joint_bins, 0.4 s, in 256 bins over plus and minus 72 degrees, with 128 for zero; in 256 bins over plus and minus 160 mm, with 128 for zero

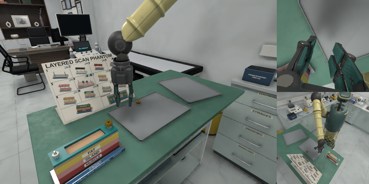R joints 139 5 27 100 -29 -47 98, 742 -31 130, 1 0 -100, -85 -52 0, 38. Torso joints 625. Camera 404 385 431, 48 -75 -44, -85 -53 -2

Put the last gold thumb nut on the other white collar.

119 147 126 127 109 127 82 87 128
